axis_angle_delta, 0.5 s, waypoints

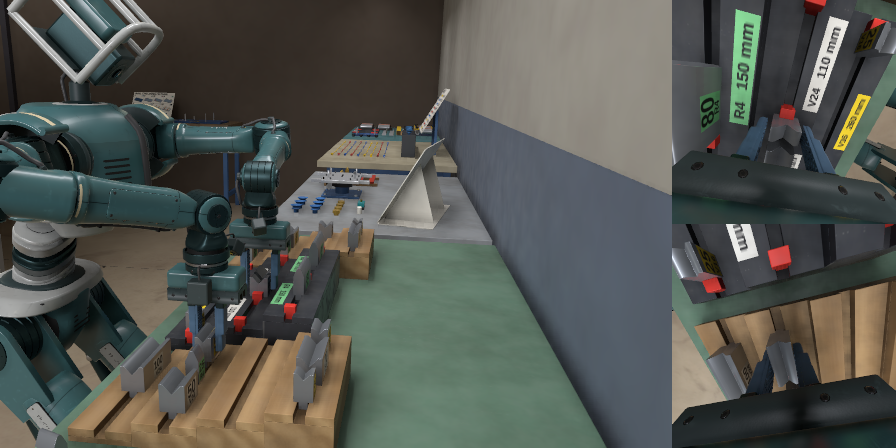R 381 -291 68, 0 0 -100, 100 0 0, 26. L 402 -44 81, 0 -1 -100, -100 1 0, 46. Base. Camera 665 -1098 470, -11 96 -24, 99 11 3

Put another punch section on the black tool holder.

right position: -1.2 3.1 6.2; rotation: 0.06 -0.99 0.08 0.2; gripper: 1.6
left position: -1.2 3.9 4.4; rotation: -0.62 -0.78 0.01 0.1; gripper: 4.0
base: 0.0 0.0 0.0
